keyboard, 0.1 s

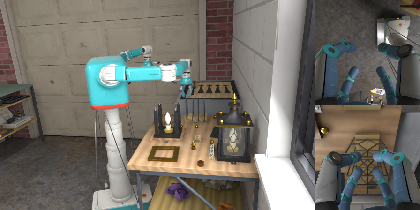R 172 460 1665, 0 100 0, 84 0 55, 30, tips 0 -22 123, 22 0 123, 0 22 123, -22 0 123. L -97 389 2068, 0 100 1, 77 1 -64, 50, tips 0 31 124, 32 0 123, 0 -32 123, -32 0 123. Base. Camera 645, -2 30 95, 100 6 0

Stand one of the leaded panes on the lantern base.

R> a1 f6 s1 x6 thumb 0 4 -2 index -7 0 -3 middle 0 -6 -2 ring 6 0 -3
